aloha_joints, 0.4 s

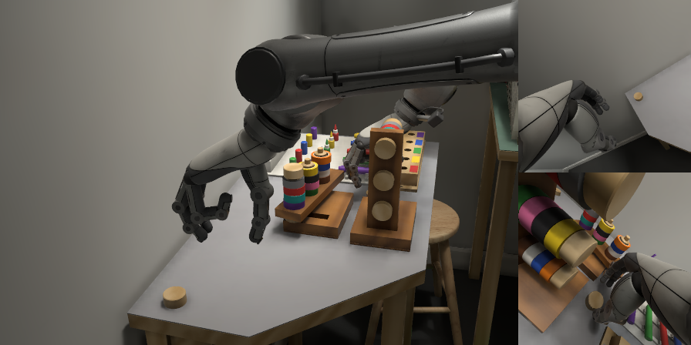R joints 65 37 -67 131 -142 99 -93, 442 -19 42, 0 0 -100, 98 18 1, 53, tips 13 16 135, 26 85 135, 7 85 135, -11 44 71. L joints 114 105 -122 101 -87 43 -158, 558 501 208, 0 0 -100, -100 -8 0, 53, tips 13 -16 134, 26 -85 136, 7 -85 136, -11 -43 71. Torso joints 660. Base. Camera 317 1044 558, 31 -85 -42, -95 -32 -5
[1.990, 1.837, -2.126, 1.766, -1.519, 0.753, -2.765, 0.51, 0.013, -0.016, 0.134, 0.026, -0.085, 0.136, 0.007, -0.085, 0.136, -0.011, -0.043, 0.071, 1.130, 0.644, -1.170, 2.291, -2.483, 1.720, -1.623, 0.51, 0.013, 0.016, 0.135, 0.026, 0.085, 0.135, 0.007, 0.085, 0.135, -0.011, 0.044, 0.071, 0.660, 0.000, 0.000, 0.000]

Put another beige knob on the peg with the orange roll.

[1.989, 1.837, -2.126, 1.766, -1.520, 0.753, -2.764, 0.51, 0.013, -0.016, 0.134, 0.026, -0.084, 0.136, 0.007, -0.084, 0.136, -0.011, -0.043, 0.071, 1.124, 0.642, -1.176, 2.287, -2.485, 1.723, -1.619, 0.51, 0.013, 0.016, 0.135, 0.026, 0.085, 0.135, 0.007, 0.085, 0.135, -0.011, 0.044, 0.071, 0.660, 0.000, 0.000, 0.000]
